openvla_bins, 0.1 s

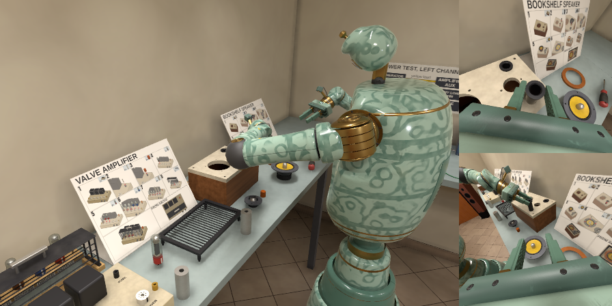R 359 -163 1558, -81 55 -19, -44 -37 82, 40. L 81 -37 1437, -16 21 96, 98 -7 18, 37. Base. Camera 735, 0 -92 -40

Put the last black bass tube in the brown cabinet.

128 128 128 128 128 128 93 128 133 130 128 128 128 65 128 128 128
